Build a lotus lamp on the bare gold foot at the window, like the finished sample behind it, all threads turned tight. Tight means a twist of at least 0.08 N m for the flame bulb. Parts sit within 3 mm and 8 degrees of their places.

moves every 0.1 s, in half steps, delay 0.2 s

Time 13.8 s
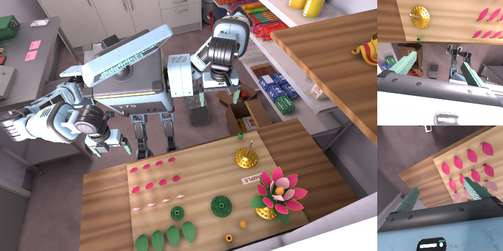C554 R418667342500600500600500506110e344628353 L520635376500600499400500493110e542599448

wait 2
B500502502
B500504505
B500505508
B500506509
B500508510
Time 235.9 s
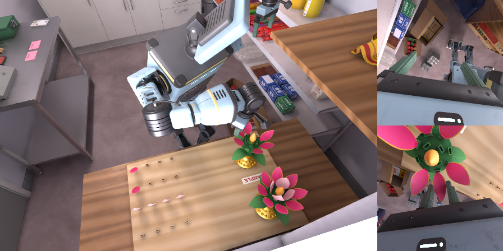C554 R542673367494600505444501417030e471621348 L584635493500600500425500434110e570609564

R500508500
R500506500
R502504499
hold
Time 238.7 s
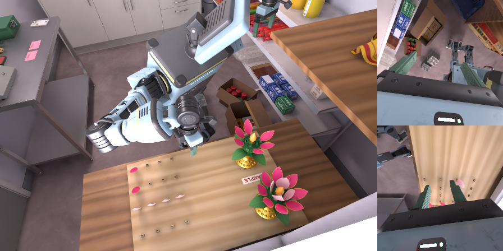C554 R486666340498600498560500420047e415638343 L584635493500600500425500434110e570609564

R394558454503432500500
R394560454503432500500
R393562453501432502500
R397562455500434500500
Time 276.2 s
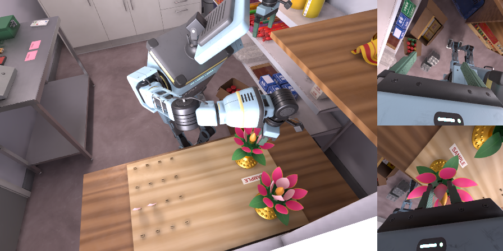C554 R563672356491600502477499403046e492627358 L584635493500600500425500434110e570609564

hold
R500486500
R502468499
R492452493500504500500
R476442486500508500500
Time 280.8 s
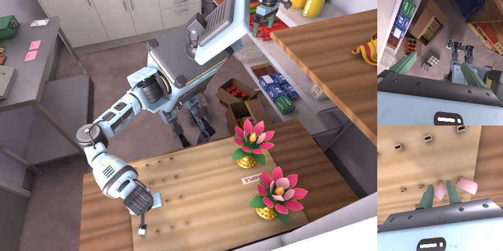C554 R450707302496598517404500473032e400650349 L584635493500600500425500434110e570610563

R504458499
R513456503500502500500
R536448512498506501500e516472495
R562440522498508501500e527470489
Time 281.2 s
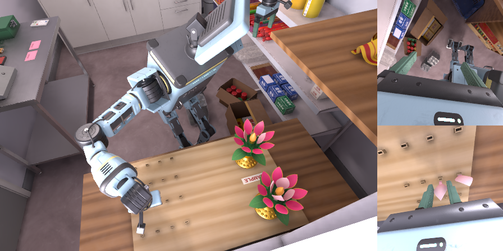C554 R452698302496598517403500474032e401649348 L584635493500600500425500434110e570610563

R585432532500510500500e539468484
R598430539500514500500e550462483
R602430541497514500500e559454484
R604432542497514500500
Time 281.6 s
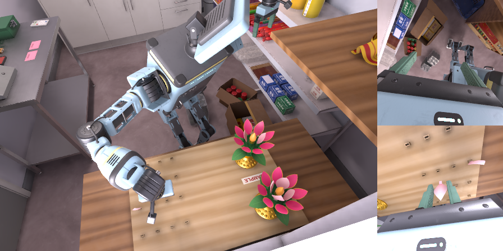C554 R469684308497599517402500482032e410641345 L584635493500600500425500434110e570609564

R606432543499514498500
R608438544499514498500
R609440546497514500500
R609444546497514500500e583450505
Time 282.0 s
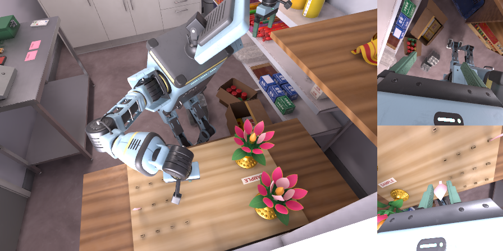C554 R493669318499599515400500493032e425631342 L584635493500600500425500434110e570609564

R611448549497516500500
R614452552497516500500
R614462552499516498500
R615470554499516498500
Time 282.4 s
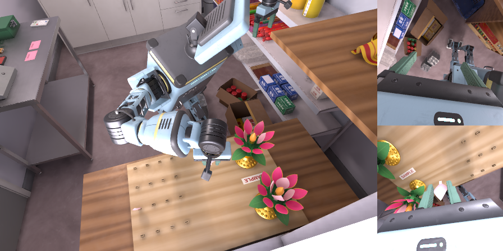C554 R517657329500599513400500504032e446621344 L584635493500600500425500434110e570609564

R615486556497516500500
R612504559497514500500e596484536
R596532559497514500500
R575556552497512500500
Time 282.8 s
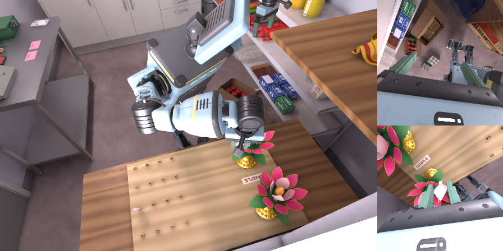C554 R543654341502599511401500516032e468616350 L584635493500600500425500434110e570609564

R543560535499508498500
R517548517
R503528507
R500512503
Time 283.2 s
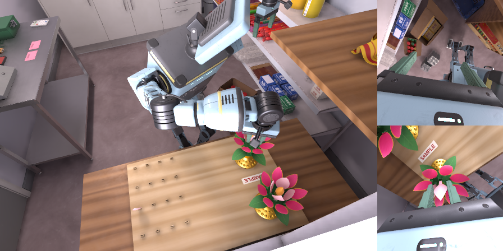C554 R554665349502600510403500523032e476619352 L584635493500600500425500434110e570609564

hold
hold
hold
hold
R500504500501502502500
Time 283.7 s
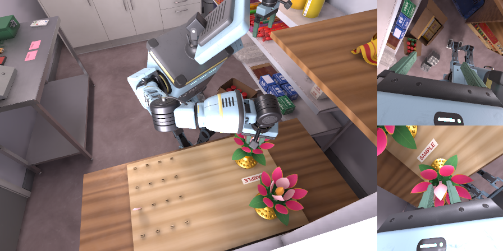C554 R554666350503599510403500522032e476620352 L584635493500600500425500434110e570609564

R500508500501504504500
R500512503501502504500
R501512504
R501510504
R500510503
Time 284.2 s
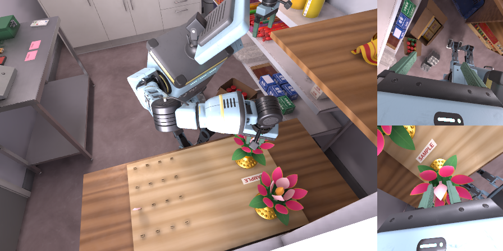C554 R554668350501599510403498524032e477621352 L584635493500600500425500434110e570609564

R498510501
R500510500
R500508500
R500506500
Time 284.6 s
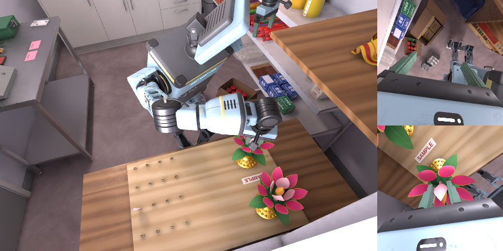C554 R554670351501599510403498524032e477621351 L584635493500600500425500434110e570609564

R499506498
hold
hold
hold
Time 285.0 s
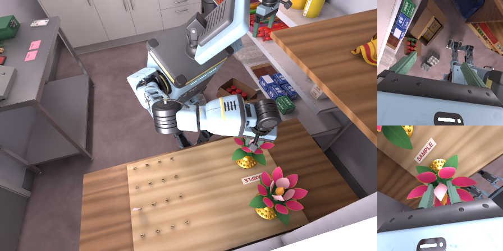C554 R554672350501599510403498524032e477622351 L584635493500600500425500434110e570609564

hold
hold
hold
hold
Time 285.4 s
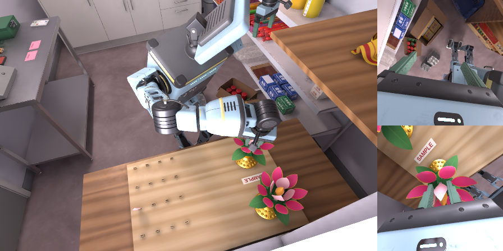C554 R554672350501599510403498524032e477622351 L584635493500600500425500434110e570609564

hold
hold
hold
hold
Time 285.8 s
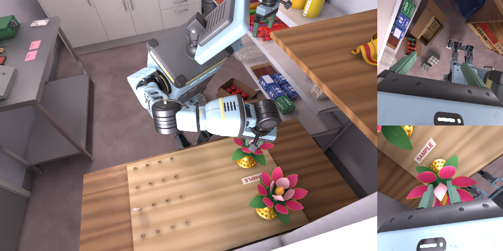C554 R554672350501599510403498524032e477622351 L584635493500600500425500434110e570609564

hold
hold
hold
hold
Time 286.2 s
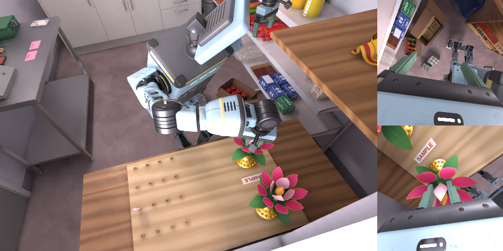C554 R554672350501599510403498524032e477622351 L584635493500600500425500434110e570609564

hold
hold
R500500500500500500514
hold
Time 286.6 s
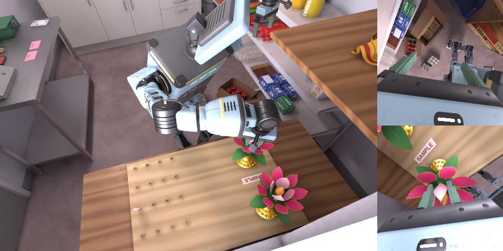C554 R554672350501599510403498524032e477622351 L584635493500600500425500434110e570609564

hold
hold
R502494499
R500480497
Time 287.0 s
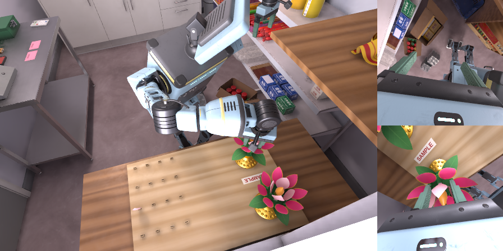C554 R554672350500599510403498524046e477622351 L584635493500600500425500434110e570609564

R497462493
R489450483500498500500
R477446465502496499500
R455450438502492499500
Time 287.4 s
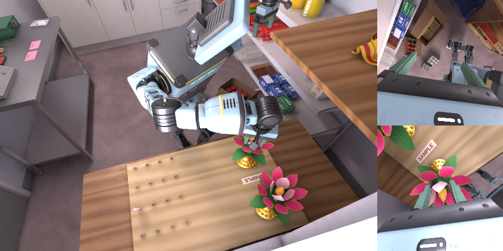C554 R553665349500599511403498523046e477620352 L584635493500600500425500434110e570609564

R433460417502488499500
R417478413503486500500
R408492420501486502500
R399502429500488500500e420504477
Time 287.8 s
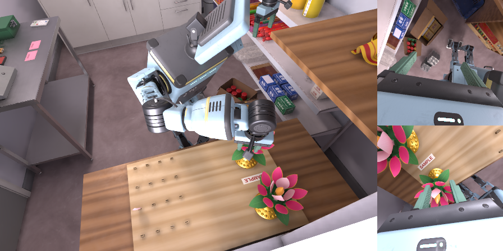C554 R539656332500599512401499515046e467619348 L584635493500600500425500434110e570609564

R391510439502488499500
R386518448502486499500
R384526455501486502500
R386526461501486502500
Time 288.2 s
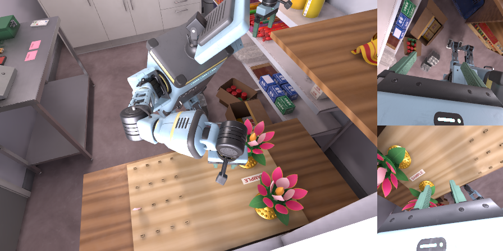C554 R515658319500599513400499505046e448622343 L584635493500600500425500434110e570609564

R384530465502486499500
R382534469502488499500
R384536470501488502500e412534509
R387540471501486502500e420534513
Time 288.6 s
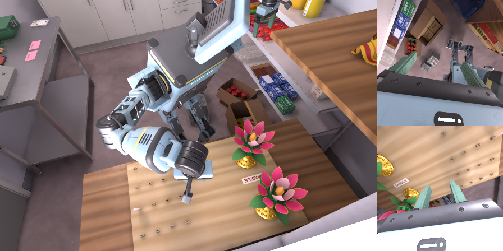C554 R489665311499599514400500495046e427630342 L584635493500600500425500434110e570609564

R387544471503486500500e424534517
R388548469503488500500
R391552467501488502500
R394558467501488502500
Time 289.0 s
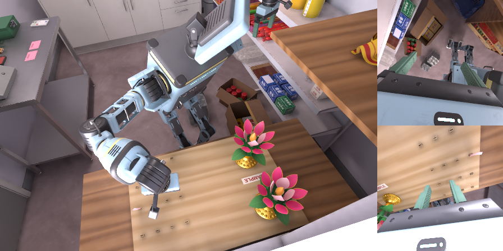C554 R464675304498599516401500485046e410638346 L584635493500600500425500434110e570609564

R402564468502488499500
R413568472500490500500
R431568478501492502500
R460554489
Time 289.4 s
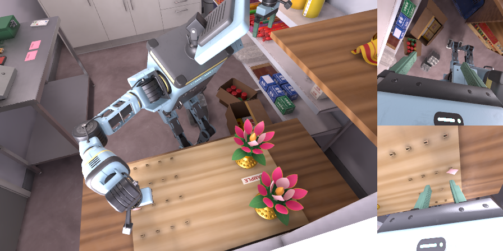C554 R442689298496599516403500476046e399647350 L584635493500600500425500434110e570609564

R482538497500498500500
R493518501
R498506501
hold
